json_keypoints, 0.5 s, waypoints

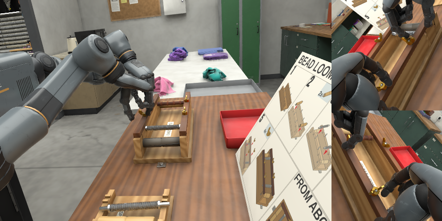R 508 -7 112, -1 -1 -100, 87 49 -1, 22, tips 17 20 124, 26 73 125, 6 44 75, -13 40 67. L 482 156 111, 0 -1 -100, -86 51 0, 22, tips 17 -20 123, 26 -73 125, 6 -44 75, -13 -40 67. Camera 686 -702 370, -14 93 -34, 99 11 -10
{"right": {"points": [508.9, -6.1, 231.5, 489.6, -17.6, 111.8, 526.3, 3.0, 111.3], "thumb": [16.7, 20.0, 123.7], "index": [25.9, 73.4, 125.4], "middle": [5.6, 43.9, 75.1], "ring": [-13.1, 40.2, 66.9]}, "left": {"points": [482.3, 156.8, 230.8, 463.7, 166.8, 110.8, 499.9, 145.2, 110.8], "thumb": [16.5, -20.0, 123.2], "index": [25.9, -73.3, 124.6], "middle": [5.6, -44.0, 75.2], "ring": [-13.1, -40.3, 67.0]}}

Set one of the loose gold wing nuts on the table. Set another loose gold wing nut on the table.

{"right": {"points": [495.1, 22.0, 231.6, 475.9, 10.3, 111.8, 513.4, 31.4, 111.4], "thumb": [17.2, 19.4, 123.5], "index": [26.2, 73.9, 125.4], "middle": [5.6, 43.9, 74.7], "ring": [-13.1, 39.5, 66.8]}, "left": {"points": [512.1, 158.1, 231.5, 494.1, 169.4, 111.6, 530.1, 148.1, 111.5], "thumb": [16.8, -19.3, 123.5], "index": [25.3, -72.9, 124.7], "middle": [5.6, -43.5, 75.1], "ring": [-13.0, -40.0, 66.9]}}
